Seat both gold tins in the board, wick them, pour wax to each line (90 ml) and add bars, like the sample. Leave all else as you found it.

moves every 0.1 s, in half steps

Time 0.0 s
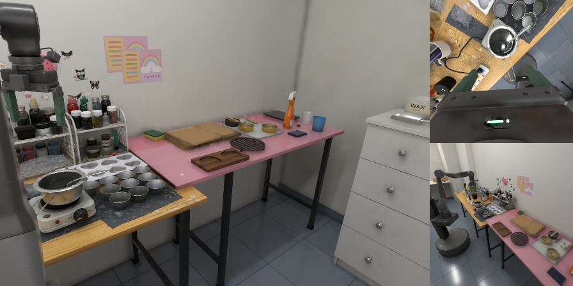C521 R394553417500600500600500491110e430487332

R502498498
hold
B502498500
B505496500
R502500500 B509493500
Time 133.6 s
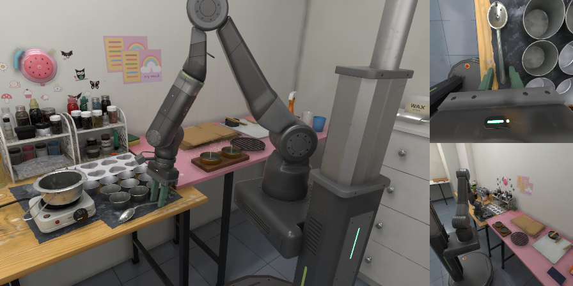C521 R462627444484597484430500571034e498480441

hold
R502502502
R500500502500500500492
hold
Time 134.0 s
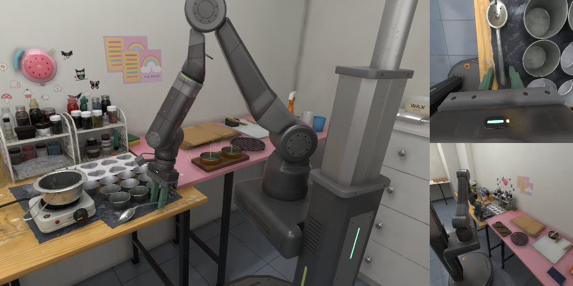C521 R462628444484597484430500571034e496481441

hold
R502498500
R502498500500500500492
hold
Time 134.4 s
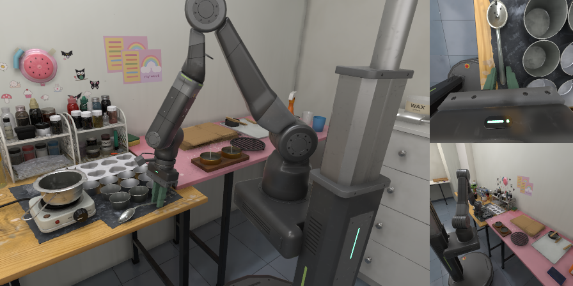C521 R462628444484597484430500571021e497481441

R502500502500500500492
hold
R502498500500500500495
hold
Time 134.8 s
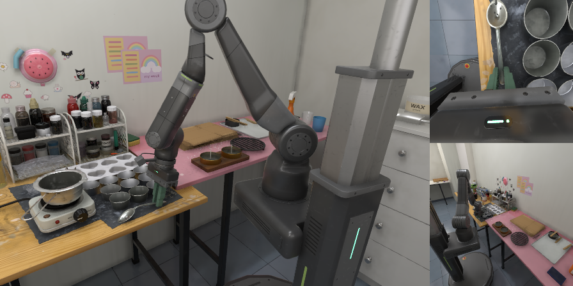C521 R462627444484597484430500571012e497481441

hold
hold
R500476502500500500495
R500450502
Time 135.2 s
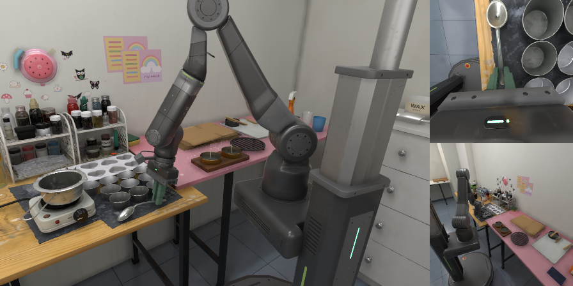C521 R462624444485598484430501571011e498480441

R502424502
R502408500
R496400499
R487400497
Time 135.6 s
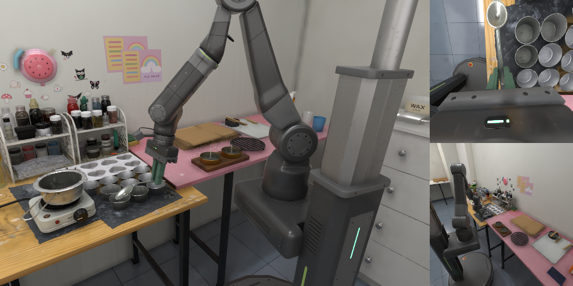C521 R461605444484598484430500571011e515469442

R468410493503504495500
R450420489508508490500
R433438484513512485500
R424452480514514482500
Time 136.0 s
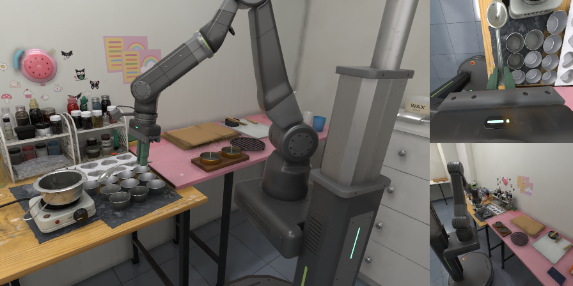C521 R449589441492599492435501576011e522466440

R415466478514514480500
R413470479514512482500
R413472479516512482500
R415474478514514482500
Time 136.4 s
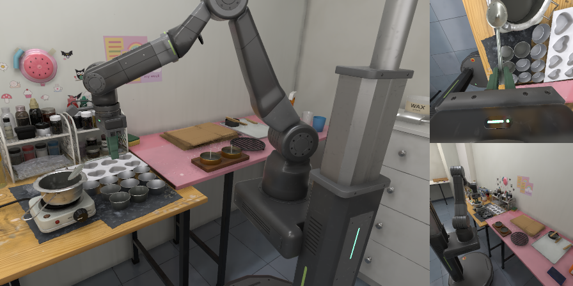C521 R430583436506600503443501582011e508474435

R422488481512514483500
R435506484511510485500
R461534490506506492500
R487558497
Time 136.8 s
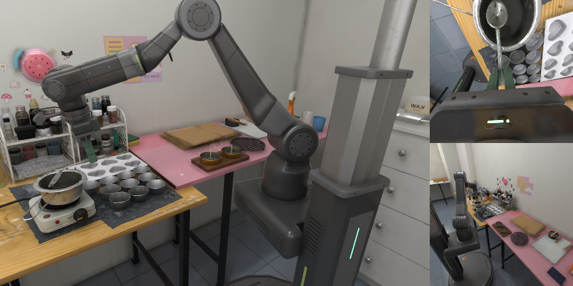C521 R418587433516598509448500586011e493486430

R502562502
R502552502
R500534500
R502520500
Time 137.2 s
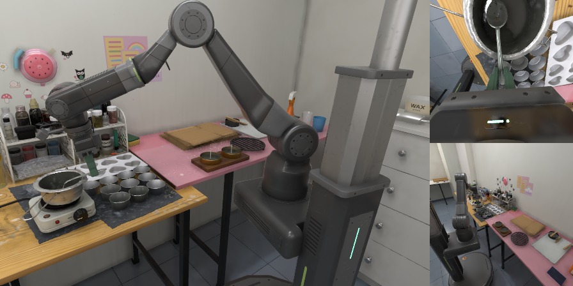C521 R418597433515598509448500586011e489490429

hold
R502502502
hold
hold
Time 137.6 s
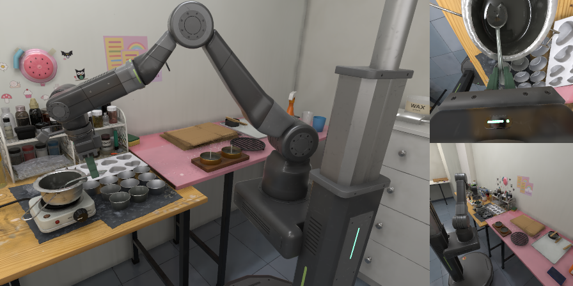C521 R419597433515598509448500586011e488490429

R502500500
hold
hold
hold
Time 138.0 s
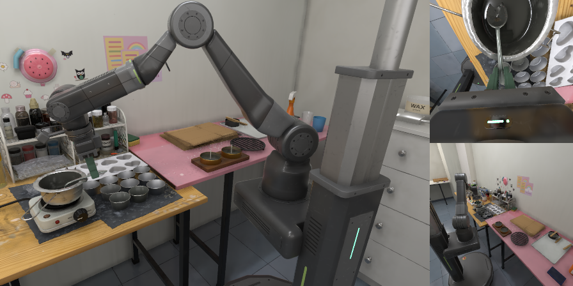C521 R419598433515598509448500586011e488491429

R502498502500500500521
hold
hold
R500498500
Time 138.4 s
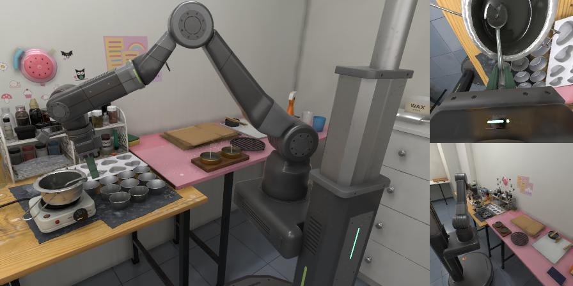C521 R419598433515598509448500586023e488490429

hold
hold
hold
hold
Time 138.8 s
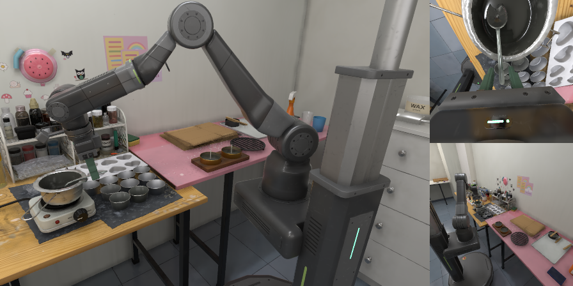C521 R419597433515598509448500586032e488491429

hold
hold
hold
hold
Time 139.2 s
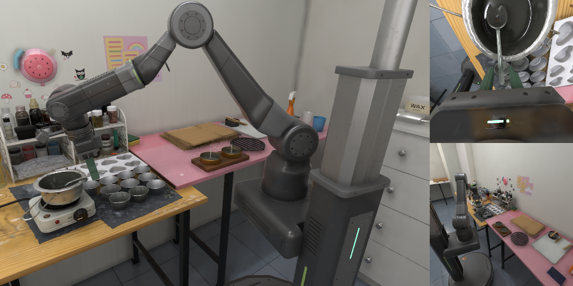C521 R419597433515598509448500586032e488491429

R502476502
R502456502
R502444502
R502450500
